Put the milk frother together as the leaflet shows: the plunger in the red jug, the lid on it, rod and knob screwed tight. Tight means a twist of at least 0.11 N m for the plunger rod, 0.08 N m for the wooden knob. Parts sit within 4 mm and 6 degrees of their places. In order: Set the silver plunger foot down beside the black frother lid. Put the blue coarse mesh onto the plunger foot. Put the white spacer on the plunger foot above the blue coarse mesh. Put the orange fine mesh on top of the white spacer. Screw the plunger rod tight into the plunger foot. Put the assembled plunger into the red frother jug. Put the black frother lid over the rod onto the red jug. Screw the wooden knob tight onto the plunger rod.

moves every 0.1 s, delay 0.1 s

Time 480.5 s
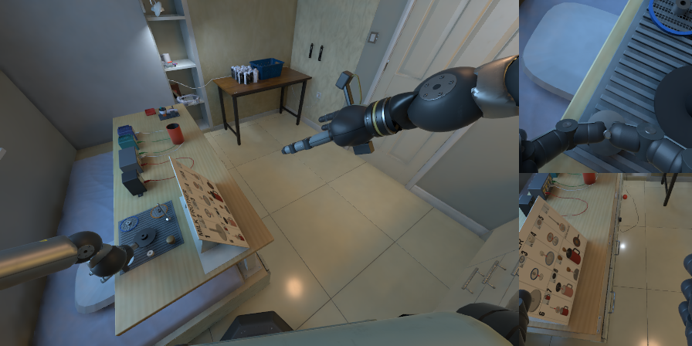C545 R531560341450562560577500564126t500425645i523574647m500574647r477574647e635536279 L370675309452582531559503581000t500511629i523415643m500493630r477422645e357566248

hold
Lt500497498i500497498m500506496
Lt500499499i500499499m500502499
Lt500501500i500499500m500499500
L501499499500501500500
Lt500501500i500498499m500499500
L500497500t500501500
L499487501501499500500t500504500i500497498m500496500r500495498
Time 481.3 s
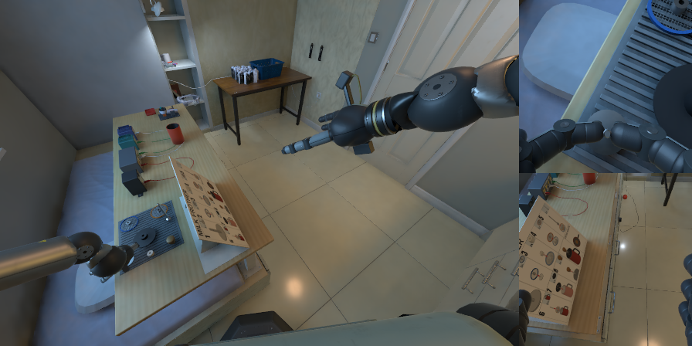C545 R531560341450562560577500564126t500425645i523574647m500574647r477574647e635536279 L370675309453582531559503580004t500513629i523415643m500491631r477422645e357566248

L498478504501496498500t500508500i500492494m500491500r500488493
L492483516500491491500t500510500i500490493m500488500r500484490
L486492529499486485500t500509500i500486489m500489500r500484489
L482499536499483482500r500488492
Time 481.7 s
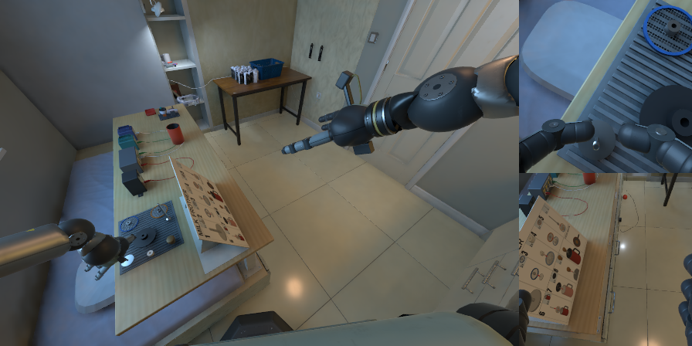C545 R531560341450562560577500564126t500425645i523574647m500574647r477574647e635537279 L367669314457586528551498586021t500521629i523410639m500482631r477409638e356563247

L482501538498482482500t500502500i500492494m500497500r500492494
L482502537497482482500i500495496r500495496
L483501536497482483500
L483501536496481484500i500496497
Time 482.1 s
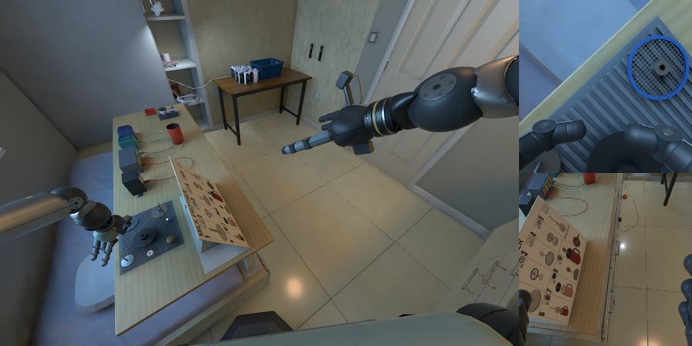C545 R531560341450562560577500564126t500425645i523574647m500574647r477574647e635536279 L360670330476596515525491597029t500524628i523403634m500477631r477398630e359563256

L484502534495481485500e524502551
L486503529495484487500i500496496e528501550
L487501526496487490500i500497497e532504547
L490504519496490493500
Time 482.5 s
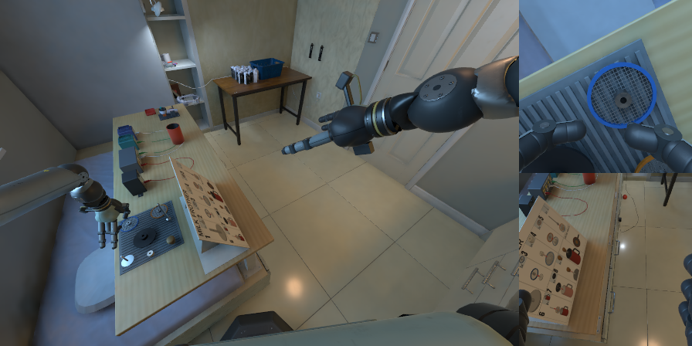C545 R531560341450562560577500564126t500425645i523574647m500574647r477574647e635536278 L354672344495600503497497600029t500524629i523400631m500477631r477397629e368565275

L495508512498494497500
L498511503
L499507499500499500500
hold
